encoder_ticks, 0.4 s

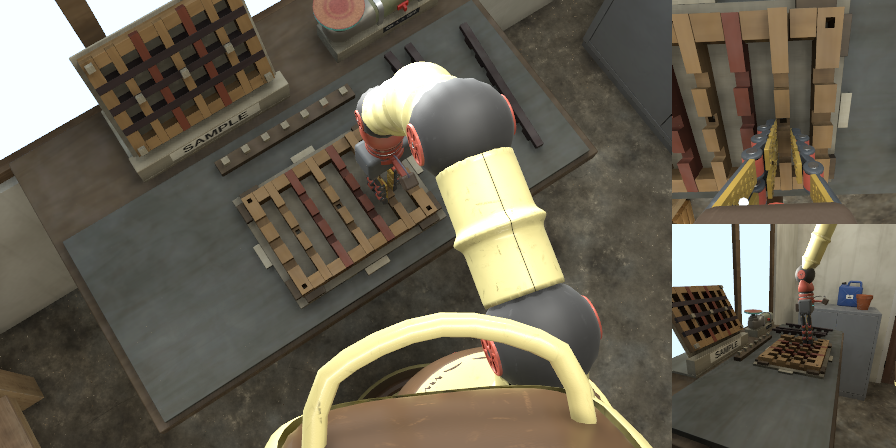R joints -10 32 42 83 -3 30 -12, 537 87 58, -12 -5 -99, 41 -91 -1, 15. Torso joints 410. Camera 73 235 1479, 28 -3 -96, -15 -99 -1
1930,2414,2523,2997,2017,2385,1915,15,410

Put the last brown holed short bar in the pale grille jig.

1930,2419,2521,2992,2019,2386,1915,0,410
